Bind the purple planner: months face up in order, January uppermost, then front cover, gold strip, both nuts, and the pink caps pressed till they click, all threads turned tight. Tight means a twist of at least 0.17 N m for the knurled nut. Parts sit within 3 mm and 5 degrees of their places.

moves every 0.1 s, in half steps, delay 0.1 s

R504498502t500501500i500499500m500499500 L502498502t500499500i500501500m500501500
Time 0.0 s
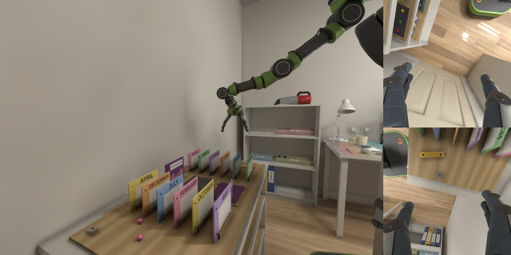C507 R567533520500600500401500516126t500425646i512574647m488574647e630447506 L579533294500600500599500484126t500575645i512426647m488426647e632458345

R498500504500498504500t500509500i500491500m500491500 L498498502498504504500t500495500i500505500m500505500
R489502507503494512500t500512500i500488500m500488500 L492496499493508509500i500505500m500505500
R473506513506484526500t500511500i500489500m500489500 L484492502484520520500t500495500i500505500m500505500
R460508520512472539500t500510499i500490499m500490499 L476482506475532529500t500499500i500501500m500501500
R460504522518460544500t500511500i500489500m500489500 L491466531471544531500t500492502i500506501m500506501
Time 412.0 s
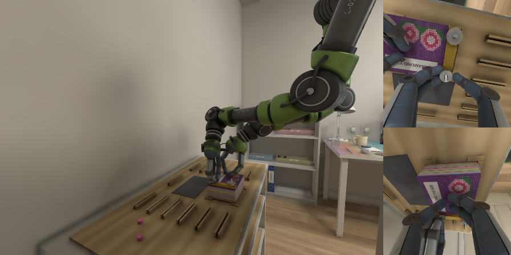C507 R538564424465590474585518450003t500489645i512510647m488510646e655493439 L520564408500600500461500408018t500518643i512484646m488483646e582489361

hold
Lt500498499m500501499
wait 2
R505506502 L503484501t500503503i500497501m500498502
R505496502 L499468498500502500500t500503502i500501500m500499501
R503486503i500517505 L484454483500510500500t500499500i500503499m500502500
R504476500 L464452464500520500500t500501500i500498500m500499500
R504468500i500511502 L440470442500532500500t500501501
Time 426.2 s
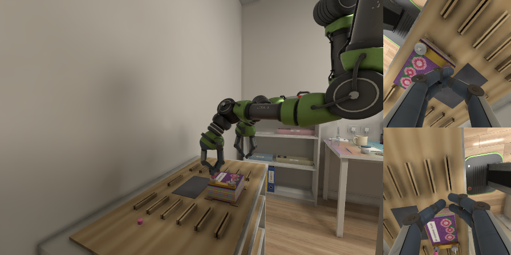C507 R563553449500600500585499448003t500489645i512510647m488510646e664492439 L520556409500600500401500488000t500493638i512504642m488504642e594493346

L501492497t500523507i500482504m500481504
L496498500t500523508i500481505m500480505
L493500499t500523507i500481506
L493504499t500522508i500481507
L497506497t500522508m500483506
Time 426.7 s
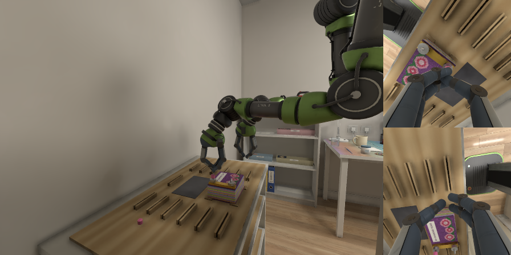C507 R563553448500600500585500448003t500489645i512510647m488510646e664492439 L520555409500600500401500488000t500496637i512499641m488500641e594493346

L499508498
L502512499
L502516499m500499500
L502518499
L502516499t500499500
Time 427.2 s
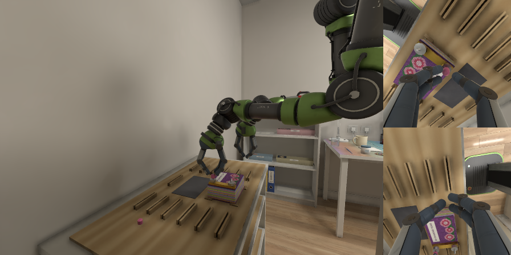C507 R563553448500600500585500448003t500489645i512510647m488510646e664492439 L519557409500600500401500488017t500518645i512484647m488483647e594493347

L502510499t500499501i500501500m500501500
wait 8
Lt500498499i500501499m500502499
Lt500497499i500502499m500503499
Lt500496500i500504500m500504500
Lt500496500i500504500m500504500
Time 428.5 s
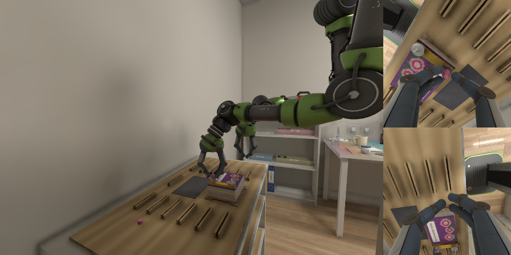C507 R563553448500600500585500448003t500489645i512510647m488510646e664492439 L519559409500600500401500488013t500516645i512485646m488486646e594493347

Lt500497500i500504500
Lt500499499i500500499m500501499
hold
L502496499t500497499i500502499m500501499
L502494499i500502500m500501500
L502492499
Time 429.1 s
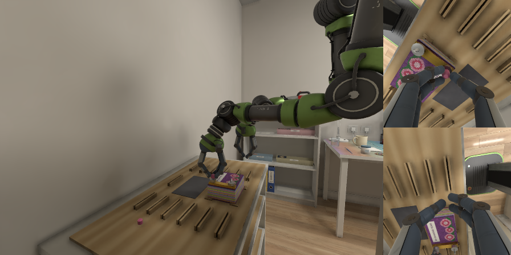C507 R563553448500600500585500448003t500489645i512510647m488510646e664492439 L519559409500600500401500488008t500513645i512487646m488489646e594493347

hold
hold
hold
L502498499t500499500
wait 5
L502496499t500499500i500500501
L501484497t500502500i500498500m500498500
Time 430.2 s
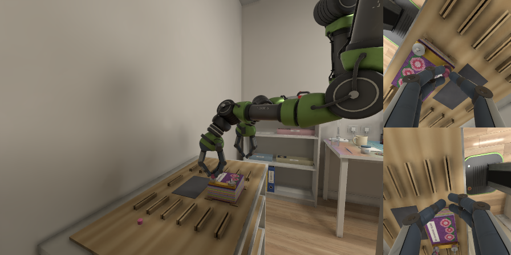C507 R563553448500600500585500448003t500489645i512510647m488510646e664492439 L519558409500600500401500488007t500512645i512488646m488490646e594493347

L495472494500502500500t500503500i500497500m500497500
L468464479500504500500t500507500i500494499m500494500
L437466463500506500500t500507500i500494500m500493500
L408476448500508500500
L395488438500508500500m500496501
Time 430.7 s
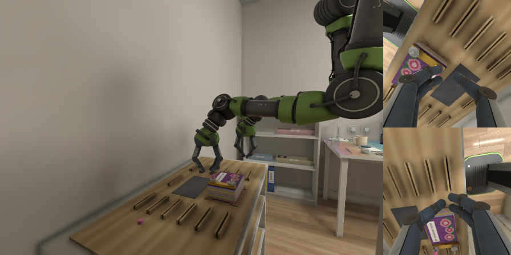C507 R563553448500600500585500448003t500489645i512510647m488510646e664492439 L513553405501600500400501491019t500519646i512482646m488484646e593493347

L389496434500508500500
L388498433501508502500
L386498433501510502500
L386502433501510502500
L388514433499510503500
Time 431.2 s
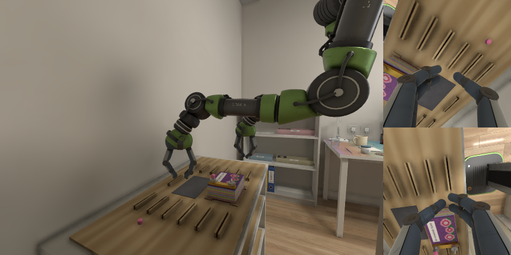C507 R563553448500600500585500448003t500489645i512510647m488510646e664492439 L488552391501600500400501498023t500520646i512481647m488481647e583491350

L393530435499508503500
L400552440498508501500
L410566447500508500500
L426570455
L441564463501504502500
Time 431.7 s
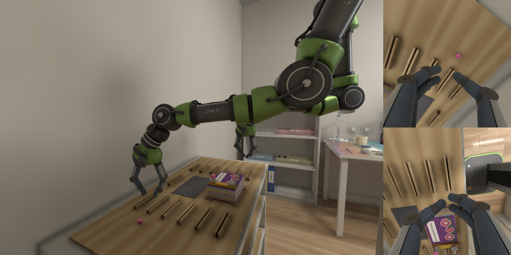C507 R563553448500600500585500448003t500489645i512510647m488510646e664492439 L466562378502600500400502504023t500520646i512481647m488481647e565486353

L463544477
L481524487
L496508495499502503500
L501500497
hold
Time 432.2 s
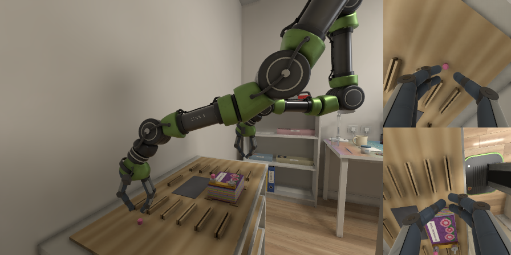C507 R563553448500600500585500448003t500489645i512510647m488510646e664492439 L459569374501600500400501506023t500521646i512481647m488481647e554481353

hold
hold
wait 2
L503508501
L504518500
L504534500
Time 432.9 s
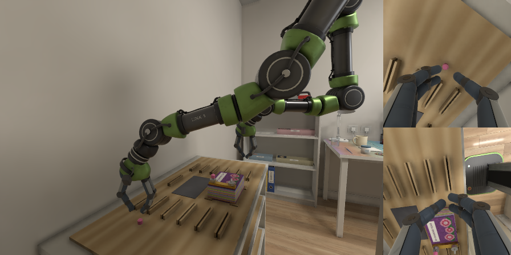C507 R563553448500600500585500448003t500489645i512510647m488510646e664492439 L459570374500600500400500506023t500521646i512481647m488481647e554481353

L504544500
L503542501
L503534501t500496500i500504500m500505500
L503520501t500495500i500505500
L504510500t500495500i500505500m500506500
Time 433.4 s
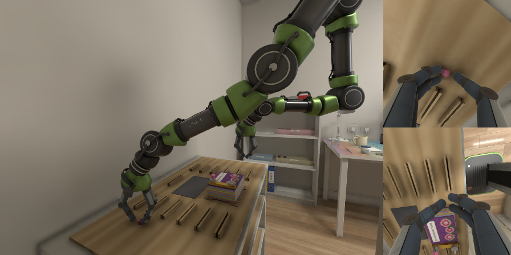C507 R563553448500600500585500448003t500489645i512510647m488510646e664492439 L459579374500600499400501506019t500519646i512482647m488483647e548477355

L502502499t500495500i500505500m500505500
Lt500498499i500501499m500502499
Lt500494498i500504499m500505498
L504502498t500492497i500506498m500508497
Lt500492497
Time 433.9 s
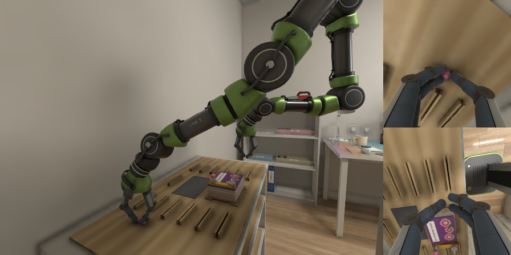C507 R563553448500600500585500448003t500489645i512510647m488510646e664492439 L459579374500600500400500506009t500513645i512487646m488488646e546476355

L504498498i500506498
L504486500
L509470500
L529454511
L557444523
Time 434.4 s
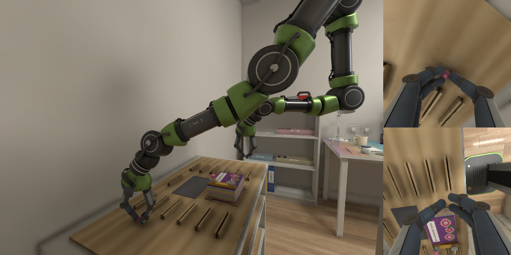C507 R563553448500600500585500448003t500489645i512510647m488510646e664492439 L459577374500600500400500506005t500512644i512488646m488490645e549478355

L588446534502500499500
L610452542
L620460546
L623464547
L620464546
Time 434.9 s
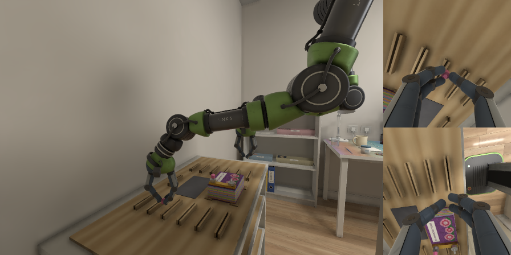C507 R563553448500600500585500448003t500489645i512510647m488510646e664492439 L479567382500600500400500506005t500512644i512488646m488490645e572489351

L620466546
L620466546
L623466547
L622464545
L620464546
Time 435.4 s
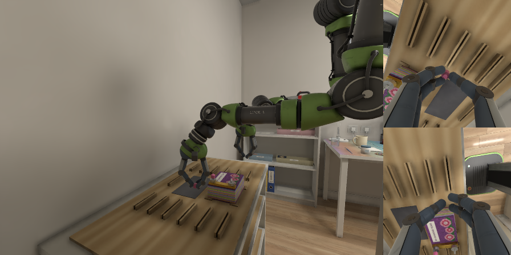C507 R563553448500600500585500448003t500489645i512510647m488510646e664492439 L505559392500600500400500506005t500512644i512488646m488490645e593493345

L620466546
L617468545
L606472539
L588476534
L557486523
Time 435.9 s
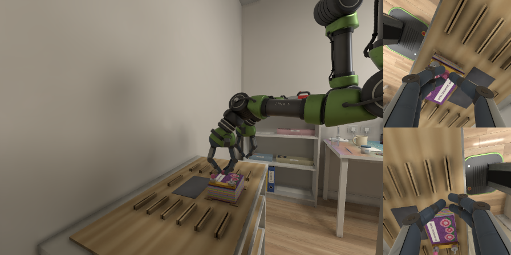C507 R563553448500600500585500448003t500489645i512510647m488510646e664492439 L529552402500600500400500506005t500512644i512488646m488490645e604493336

L530498513
hold
hold
hold
hold
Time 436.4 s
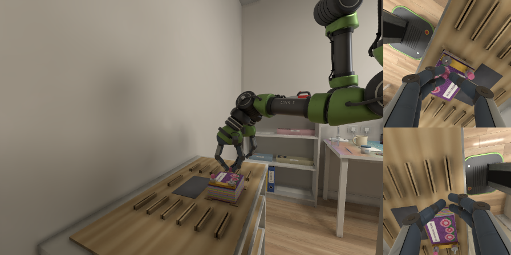C507 R563553448500600500585500448003t500489645i512510647m488510646e664492439 L535552404501600500400501506005t500512644i512488646m488490645e604492334

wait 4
Li500507497
hold
hold
L502506490
L501512482502500499500
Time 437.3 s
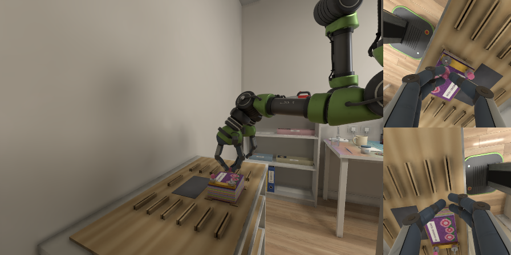C507 R563553448500600500585500448003t500489645i512510647m488510646e664492439 L535552404501600500400501506005t500512644i512489646m488490645e604492334

L501518478
L500520480
L502518486
L501514493
L501510497
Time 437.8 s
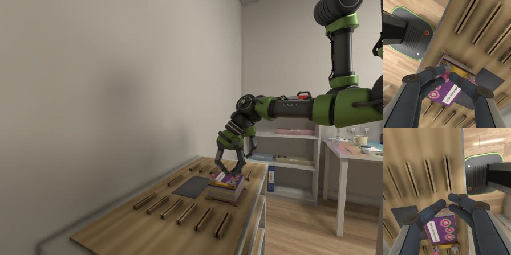C507 R563553448500600500585500448003t500489645i512510647m488510646e664492439 L534556401501600501400501506005t500512644i512489646m488490645e606492332

L502508499
L502508499
L502510499
hold
hold
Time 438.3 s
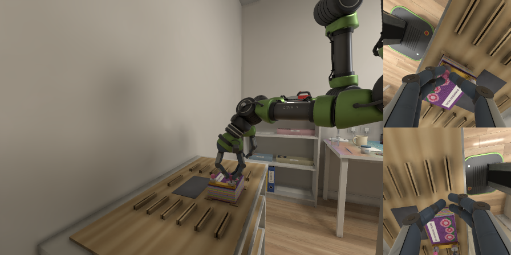C507 R563553448500600500585500448003t500489645i512510647m488510646e664492439 L534558400501600501400501506005t500512644i512489646m488490645e606492332

hold
hold
L502500499t500491496i500510496m500507497
L502502499i500509496
Lt500497499i500503499m500502499
Lt500501500i500499500m500499500
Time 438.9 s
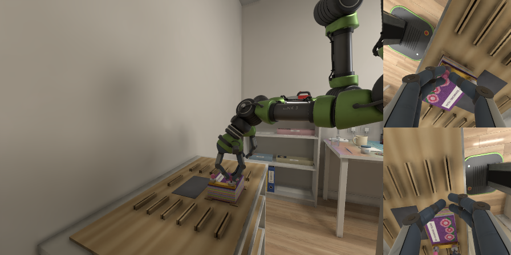C507 R563553448500600500585500448003t500489645i512510647m488510646e664492439 L534559400501600501400501506004t500511644i512489646m488491645e606492333

Lt500503500i500497500m500497500
Lt500502500i500498500
L503498501
L503494501498500501500
L503486501
